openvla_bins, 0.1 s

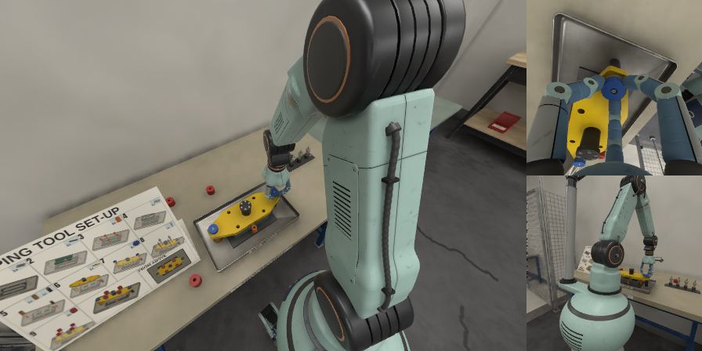R 43 64 720, 0 64 77, 43 70 -57, 26, tips 0 -22 147, 18 10 146, -17 11 146. Base. Camera 694, 0 -64 -77

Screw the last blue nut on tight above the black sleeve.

128 128 128 128 128 128 57 128 126 128 129 129 128 126 129 128 128 128 128
